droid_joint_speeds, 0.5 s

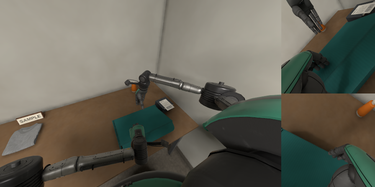R joints 56 49 -65 88 69 -80 43, 469 -222 193, -52 16 -84, 85 -7 -53, 96, tips 15 -12 123, 21 106 124, 4 106 125, -12 107 121, -27 103 103. L joints 52 8 -103 105 3 -83 90, 301 -142 132, 14 -4 -99, -94 31 -14, 74, tips 15 -3 124, 21 -92 126, 4 -92 125, -13 -93 122, -28 -94 107. Torso joints 422. Base. Head -26 41. Camera 78 -37 689, 67 -33 -66, -43 -90 0

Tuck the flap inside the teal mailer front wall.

[0.09, -0.52, -0.14, -0.45, -0.22, -0.01, -0.06, 0.00, 0.000, 0.000, 0.000, 0.000, 0.000, 0.000, 0.000, 0.000, 0.000, 0.000, 0.000, 0.000, 0.000, 0.000, 0.000, 0.00, 0.00, 0.00, 0.00, 0.00, 0.00, 0.00, 0.22, 0.000, 0.000, 0.000, 0.000, 0.000, 0.000, 0.000, 0.000, 0.000, 0.000, 0.000, 0.000, 0.000, 0.000, 0.000, 0.000, 0.000, 0.000, 0.000, 0.00, 0.00]
